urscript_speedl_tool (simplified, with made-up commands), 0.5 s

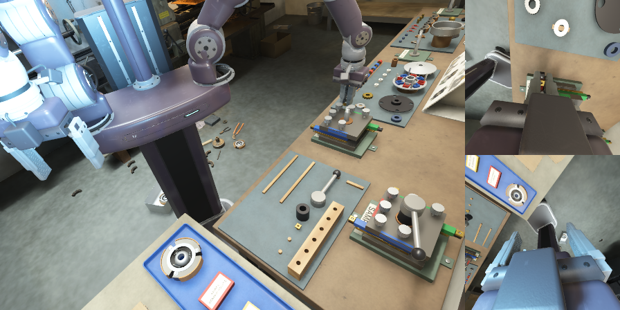R -350 283 340, 0 100 0, -99 0 -12, 94. L 312 532 793, -1 100 0, 74 1 -67, 12. Base. Camera 613, -11 67 74, 99 16 0

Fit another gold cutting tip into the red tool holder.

right: speedl(in_tool([0.000, -0.001, 0.000, 0.00, 0.00, 0.00]), a=5)
right: rq_move(0)
left: speedl(in_tool([0.001, 0.002, 0.025, 0.00, 0.00, 0.00]), a=5)
left: rq_move(255)
set_base([0.000, 0.000, 0.000])
